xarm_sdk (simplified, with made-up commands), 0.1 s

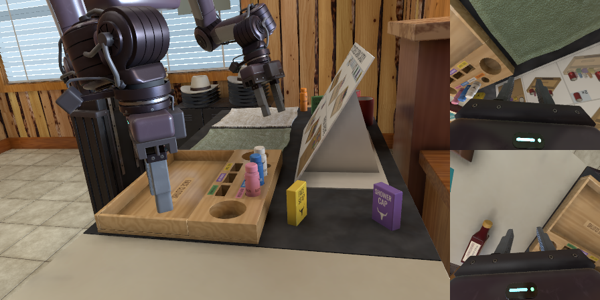R 404 -363 132, 0 0 -100, -77 64 0, 49. L 353 147 127, 32 -12 -94, 33 95 0, 45. Base. Camera 725 -691 341, -51 80 -33, 86 51 -9
right.set_servo_cartesian([403.8, -363.3, 132.3, 179.8, 0.0, -129.7])
right.set_gripper_position(381)
left.set_servo_cartesian([352.8, 147.1, 127.2, -179.7, 20.0, 161.1])
left.set_gripper_position(352)
base.move(0.0, 0.0, 0.0)

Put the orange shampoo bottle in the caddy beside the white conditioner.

right.set_servo_cartesian([403.8, -363.3, 132.4, 179.8, 0.0, -129.7])
left.set_servo_cartesian([340.0, 194.4, 126.8, -179.7, 20.0, 166.6])
